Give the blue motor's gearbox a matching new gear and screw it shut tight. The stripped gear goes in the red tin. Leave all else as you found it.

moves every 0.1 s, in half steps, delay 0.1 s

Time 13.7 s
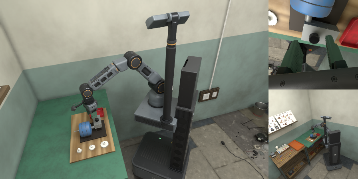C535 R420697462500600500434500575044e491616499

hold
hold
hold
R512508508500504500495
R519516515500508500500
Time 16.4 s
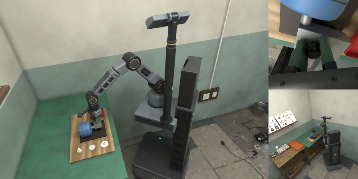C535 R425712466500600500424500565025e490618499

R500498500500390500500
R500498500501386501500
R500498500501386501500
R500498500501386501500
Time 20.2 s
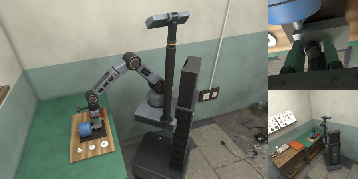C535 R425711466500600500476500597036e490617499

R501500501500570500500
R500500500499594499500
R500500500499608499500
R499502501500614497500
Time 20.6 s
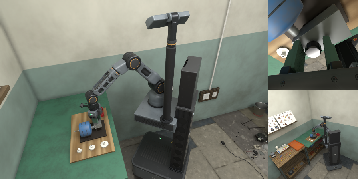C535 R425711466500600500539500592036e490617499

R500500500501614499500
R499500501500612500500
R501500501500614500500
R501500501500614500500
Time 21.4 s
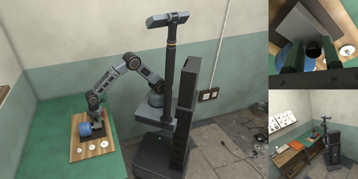C535 R425712466500600500588500453036e490618499

R500500500500614500500
R500500500500614500500
R500500500500612500500
R500500500500612500500
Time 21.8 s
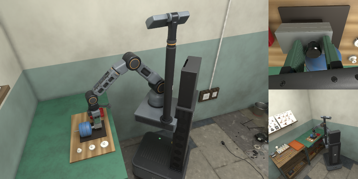C535 R425712466500600500534500406036e490618499

R500502500500612500500
R500502500499612499500
R500500500499614499500
R500498500500612500500
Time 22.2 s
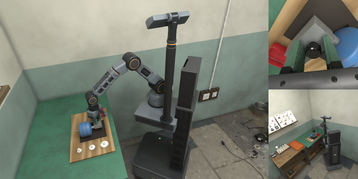C535 R425712466500600500445500416036e490618499

R500500500500614500500
R500500500500612500500
R500500500500614500500
R500500500500612500500
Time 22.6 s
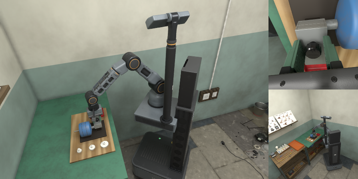C535 R425712466500600500403500474036e490618499

R500500500500612500500
R501500501500612500500
R500500500500604500500
R500500500499586501500
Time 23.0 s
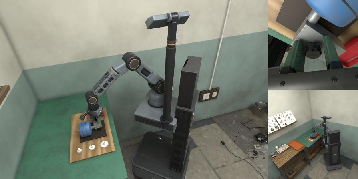C535 R425712466500600500420500560036e490618498

R500500500500558500500
R501500501500528500500
hold
R500500500
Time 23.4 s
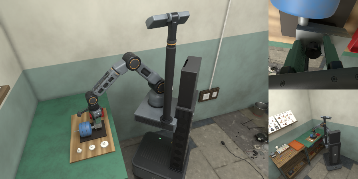C535 R425712466500600500439500579036e490618499

hold
R500500500500498500464
hold
hold
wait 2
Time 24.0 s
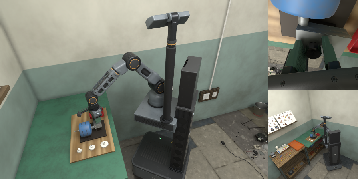C535 R425712466500600500438500579026e490618499

hold
R500500500500486500500
R500500500500460500500
R500500500500430500500
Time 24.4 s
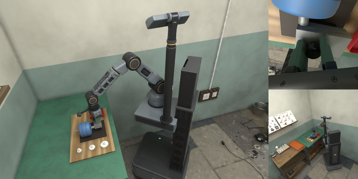C535 R425712466500600500433500574025e490618499

R500500500500404500500
R500498500500392500500
R500498500500388500500
R500498500501388501500
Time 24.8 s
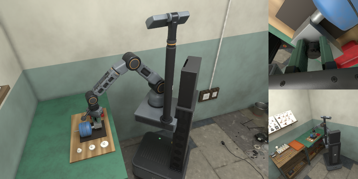C535 R425712466500600500401500513025e490618499

R500498500501388501500
R500498500501386501500
R500498500500386500500
R500498500499386501500
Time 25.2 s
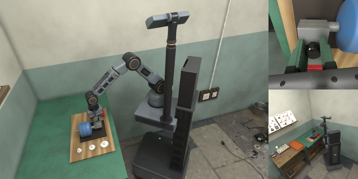C535 R425712466500600500424501435025e489618499

R500498500499386501500
R500498500499386501500
R500498500499388501500
R500496500499388501500
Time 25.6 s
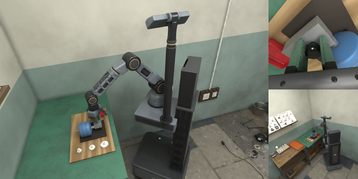C535 R425712466501600500496500400025e489618498

R500496503499386501500
R500496503499386501500
R500496503499388501500
R500496503499386501500
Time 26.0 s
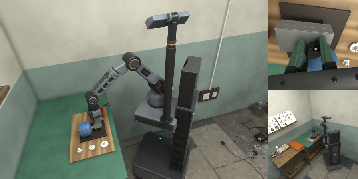C535 R425712466500600500571500430025e490618499

R500496503500386500500
R500496503500388500500
R500496503501388501500
R500496503500388503500
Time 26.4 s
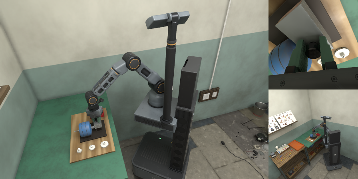C535 R425712466500600500600500505025e490618499

R500496503499386501500
R499494501501386501500
R499494501500386503500
R499494501499388501500
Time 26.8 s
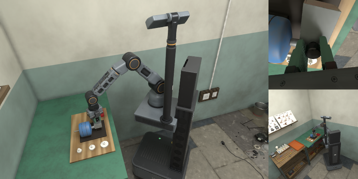C535 R425712466500600500564499577025e490618499

R499494501499386501500
R499494501499396501500
R500494500499414501500
R500494500499442501500
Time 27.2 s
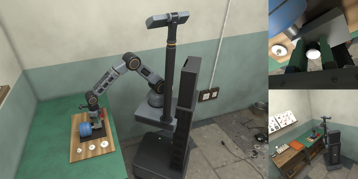C535 R425712466501600500499500600025e490618499

R500494500499474501500
hold
hold
R500494500499500501511
hold
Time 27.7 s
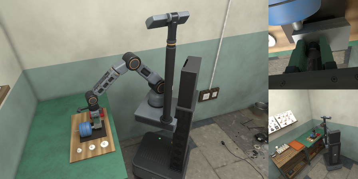C535 R425712466500600500473500596025e490618499

hold
R501498501500500500500
R500502500500504500500
R500502500500528500500
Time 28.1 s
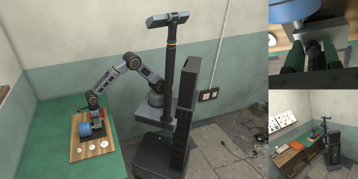C535 R425711466500600500473500596036e490617499

R501502501500556500500
R501502501499584499500
R500500500499602499500
R500500500500612500500
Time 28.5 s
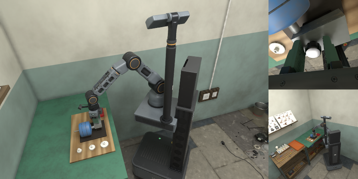C535 R425711466500600500509500600036e490617499

R500500500501614499500
R500500500499614499500
R499500501500612500500
R500500503500612500500
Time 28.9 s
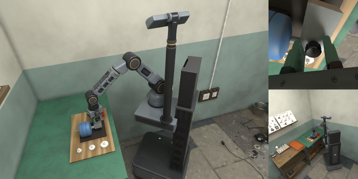C535 R425711466500600500580500560036e490618499

R500500500500612500500
R500500500499614499500
R500500500499614499500
R500500500500614500500
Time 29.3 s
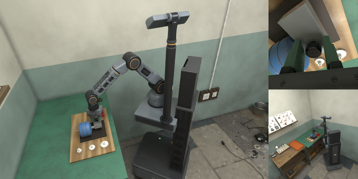C535 R425711466500600500596500472036e490618499

R500500500500612500500
R500502500500612500500
R501502501499614499500
R500500500499614499500
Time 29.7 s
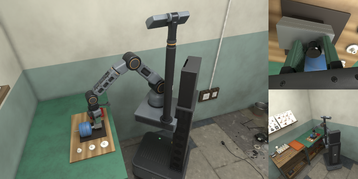C535 R425712466500600500544500410036e490618499

R500498500500614500500
R500500500500612500500
R500500500500612500500
R500500500499614499500
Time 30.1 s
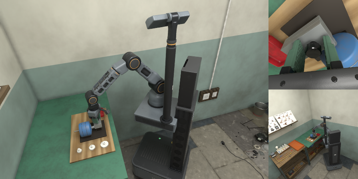C535 R425712466500600500464500407036e490618499

R500500500499612499500
R500500500500612500500
R500500500500612500500
R500500500500612500500
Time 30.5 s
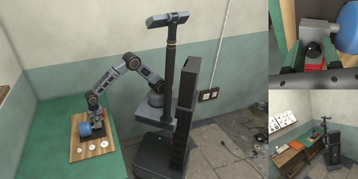C535 R425712466500600500407500465036e490618499

R501500501500612500500
R500500500500614500500
R500500500500610500500
R500502500500594500500
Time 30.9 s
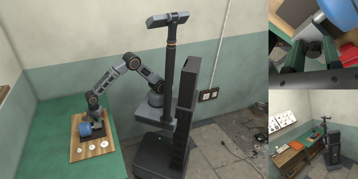C535 R425712466500600500406500535036e490618499

R500500500500574500500
R500500500500542500500
R500500500500514500500
hold
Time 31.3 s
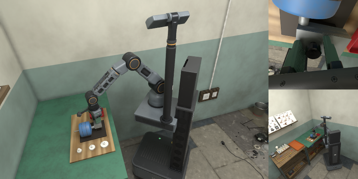C535 R425712466500600500438500579036e490618498

hold
R500500500500500500464
hold
hold
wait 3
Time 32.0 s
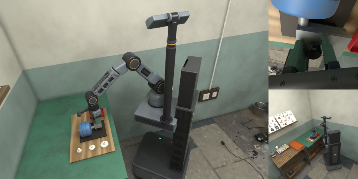C535 R425712466500600500439500579026e490618498

hold
hold
R500498500500484500500
R500498500500458500500
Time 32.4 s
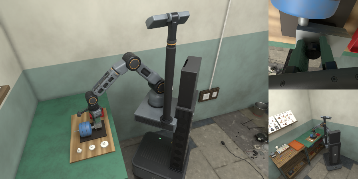C535 R425712466500600500435500576025e490618498

R500498500500430500500
R500498500500406500500
R500498500500392500500
R500498500500388500500
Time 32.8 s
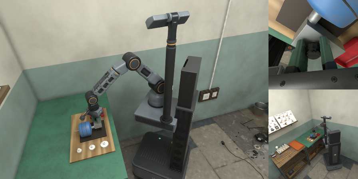C535 R425712466500600500403500523025e490618498

R500498500500388500500
R500498500500386500500
R500498500500386500500
R500498500500388500500
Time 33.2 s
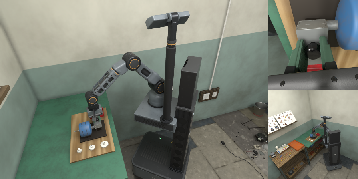C535 R425712466500600500417500444025e490618499

R500498500500388500500
R500496500499386501500
R500496500499386501500
R500496500500386500500
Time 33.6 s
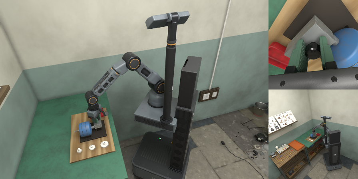C535 R425712466500600500486500401025e490618499

R500496500500388500500
R500496500499388501500
R500496500499386501500
R500496500499386501500
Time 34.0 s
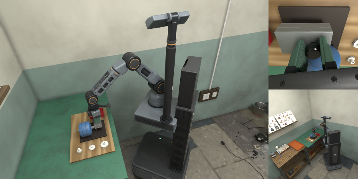C535 R425712466500600500563500423025e490618499

R500496500499386501500
R500496500499388501500
R500496500501388501500
R500496500501388501500
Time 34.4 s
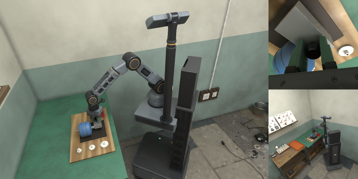C535 R425712466500600500600500494025e490618499

R500494500499386501500
R500494500499386501500
R500494500500386503500
R500494500500386503500
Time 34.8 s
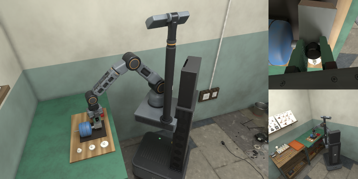C535 R425712466500600500571499570025e490618499

R500494500499386501500
R500494500499386501500
R500494500499398501500
R500494500499414501500
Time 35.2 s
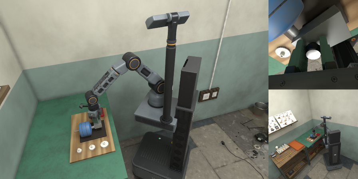C535 R425712466500600500499500600025e490618499

R500494503499442501500
R500494503499474501500
hold
hold
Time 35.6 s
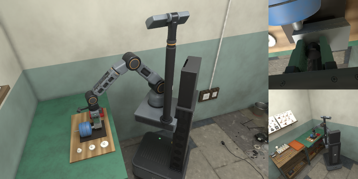C535 R425712466500600500473500596025e490618499

R501494501500500500511
hold
hold
hold
R500502500500506500500
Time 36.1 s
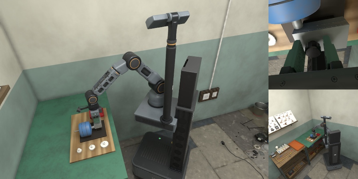C535 R425711466500600500472500596036e490617499

R500502500500528500500
R500500500500556500500
R500500500500584500500
R500502500499602499500
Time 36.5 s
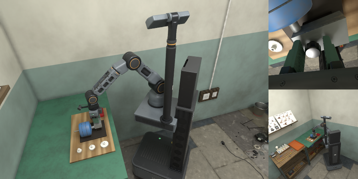C535 R425711466500600500501500600036e490617499

R501502499499610499500
R500500500500612500500
R500500500500614500500
R501500501500614500500
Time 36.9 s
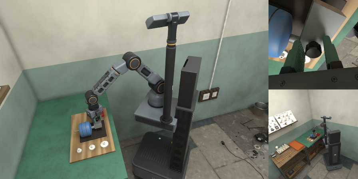C535 R425711466500600500580500561036e490617499

R501500501499612499500
R500500500499612499500
R500500500500614500500
R500500500501614499500
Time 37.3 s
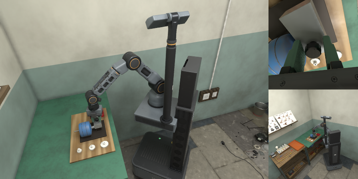C535 R425711466500600500598500482036e490617499

R500500500499612499500
R500500500499612499500
R500500503500612500500
R499500501500614500500
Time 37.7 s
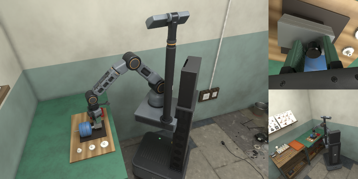C535 R425711466500600500554500416036e490617499

R500500500500614500500
R500500500500614500500
R500500500499612499500
R500500500499612499500
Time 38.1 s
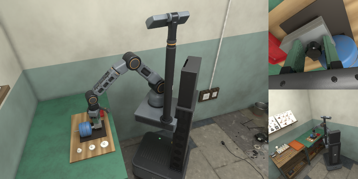C535 R425711466500600500483500401036e490618499

R500500500500614500500
R500500500500614500500
R500500500500612500500
R500500500500612500500
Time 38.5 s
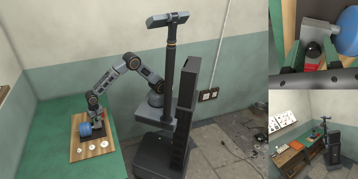C535 R425711466500600500416500446036e490618499

R501500499500614500500
R500500500499614499500
R500500500499612499500
R500500500500610500500
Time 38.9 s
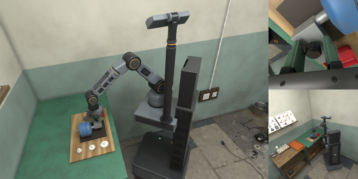C535 R425712466501600500407501536036e490618499

R500500500500594500500
R500500500500572500500
R501500501500542500500
hold
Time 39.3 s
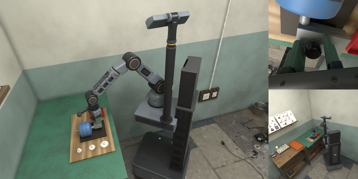C535 R425712466500600500438500579036e490618499

R500500500
hold
R500500500500500500464
hold
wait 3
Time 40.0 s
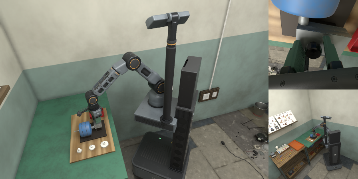C535 R425712466500600500439500579036e490618499

hold
R500500500
hold
R500500500500494500500
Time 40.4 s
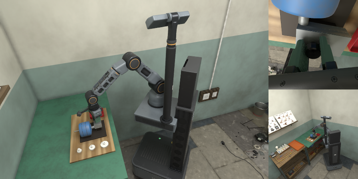C535 R425712466500600500439500579025e490618499

R500500500500472500500
R500500500500444500500
R500500500500418500500
R500500500500398500500
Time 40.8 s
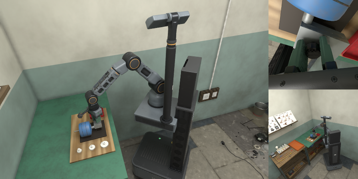C535 R425712466500600500419500559025e490618499

R500498500500388500500
R500498500501386501500
R500498500500386503500
R500498500499388501500
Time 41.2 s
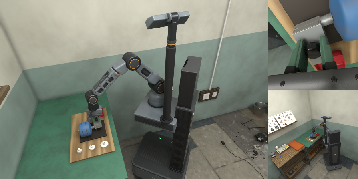C535 R425712466500600500404500471025e490618499

R500498500500388500500
R500498500499388501500
R500498500499388501500
R500498500500386503500
